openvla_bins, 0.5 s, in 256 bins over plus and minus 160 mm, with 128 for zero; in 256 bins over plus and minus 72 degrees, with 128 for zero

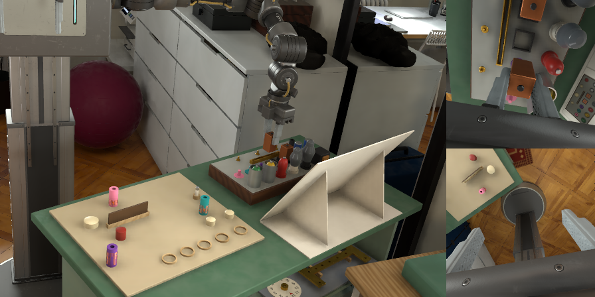R -433 -273 1321, -12 88 46, -93 6 -36, 110. L 147 -32 1799, -13 88 46, 62 43 -65, 29. Base. Camera 925, 12 -88 -46

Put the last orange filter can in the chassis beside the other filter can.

128 128 128 128 128 128 255 138 152 156 128 127 128 0 128 128 128
